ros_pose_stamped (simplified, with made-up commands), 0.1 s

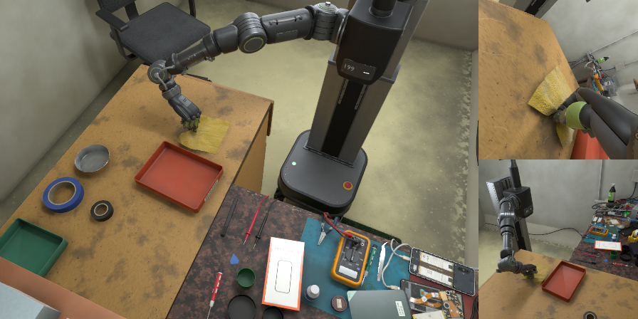R 463 -455 17, 32 -2 -95, -12 99 -6, 0, tips 17 55 109, 18 71 113, 6 52 63, -12 47 56, -26 45 51. Camera 1042 48 924, -49 -26 -83, -46 89 0
pose: {position: {x: 0.4634, y: -0.4553, z: 0.0173}, orientation: {x: -0.065, y: 0.985, z: -0.019, w: 0.161}}
gripper: {position: 0.0000}
thumb: {thumb_x: 0.0174, thumb_y: 0.0554, thumb_z: 0.1092}
index: {index_x: 0.0179, index_y: 0.0712, index_z: 0.1132}
middle: {middle_x: 0.0064, middle_y: 0.0517, middle_z: 0.0632}
ring: {ring_x: -0.0121, ring_y: 0.0469, ring_z: 0.0557}
little: {little_x: -0.0256, little_y: 0.0452, little_z: 0.0512}

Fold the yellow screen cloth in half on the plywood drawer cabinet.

pose: {position: {x: 0.4620, y: -0.4493, z: 0.0272}, orientation: {x: -0.070, y: 0.983, z: -0.050, w: 0.160}}
gripper: {position: 0.0003}
thumb: {thumb_x: 0.0174, thumb_y: 0.0578, thumb_z: 0.1083}
index: {index_x: 0.0189, index_y: 0.0652, index_z: 0.1122}
middle: {middle_x: 0.0064, middle_y: 0.0511, middle_z: 0.0618}
ring: {ring_x: -0.0121, ring_y: 0.0477, ring_z: 0.0549}
little: {little_x: -0.0256, little_y: 0.0460, little_z: 0.0504}
